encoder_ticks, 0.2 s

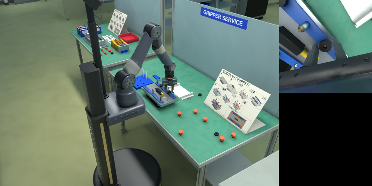R joints -7 46 103 0 31 120, 448 47 87, 0 0 -100, 92 -39 0, 37. Torso joints 582. Base. Camera -480 -1325 1140, 37 76 -54, 88 -47 -5
1970,2567,3218,2049,2405,3408,37,582,0,0,2048

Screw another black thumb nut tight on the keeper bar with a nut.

1970,2567,3216,2050,2408,3089,37,582,0,0,2048
